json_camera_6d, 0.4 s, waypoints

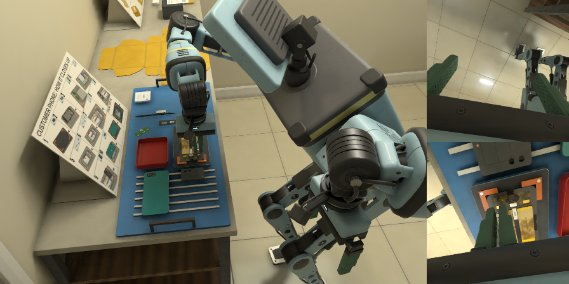R -48 19 1140, 4 71 70, -100 9 -3, 6. L 210 178 673, 4 73 68, -27 -65 72, 110. Base. Camera 1662, -4 -73 -68
{"right": {"position": [-0.048, 0.019, 1.140], "rotation": [0.087, 0.696, -0.713, -0.995, 0.092, -0.031], "gripper": 0.006}, "left": {"position": [0.210, 0.178, 0.673], "rotation": [-0.963, 0.210, -0.169, -0.266, -0.645, 0.716], "gripper": 0.110}, "base": [0.000, 0.000, 0.000]}

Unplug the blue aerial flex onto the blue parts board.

{"right": {"position": [-0.036, -0.077, 1.242], "rotation": [0.087, 0.696, -0.713, -0.995, 0.092, -0.031], "gripper": 0.000}, "left": {"position": [0.210, 0.178, 0.673], "rotation": [-0.963, 0.210, -0.169, -0.266, -0.645, 0.716], "gripper": 0.110}, "base": [0.000, 0.000, 0.000]}
